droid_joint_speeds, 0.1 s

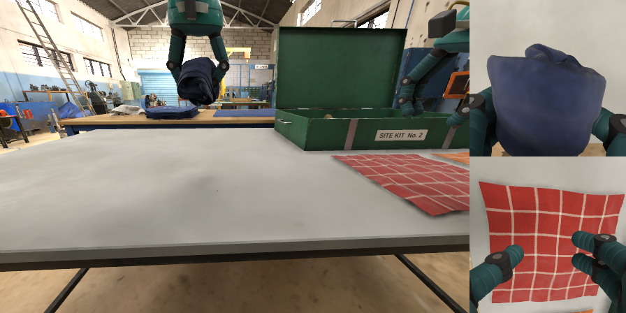R joints 94 98 -57 118 96 -83 35, 480 -339 145, 18 1 -98, 97 18 18, 44, tips 0 -31 146, 12 30 146, -12 30 147. L joints 117 49 -64 95 -90 100 -18, 540 66 184, 13 1 -99, 1 -100 -1, 17, tips 0 17 146, 12 -17 147, -12 -17 147. Torso joints 369. Base. Head 0 20. Camera 186 0 171, 94 0 -34, 0 -100 0

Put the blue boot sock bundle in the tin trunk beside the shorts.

[-0.01, 0.00, 0.00, -0.02, 0.00, 0.01, -0.02, 0.65, 0.000, 0.000, 0.000, 0.000, 0.000, 0.000, 0.000, 0.000, 0.000, 0.01, -0.02, -0.01, -0.03, 0.00, 0.00, -0.01, 0.89, 0.000, 0.000, 0.000, 0.000, 0.000, 0.000, 0.000, 0.000, 0.000, 0.000, 0.005, -0.073, 0.00, 0.00, 0.00]
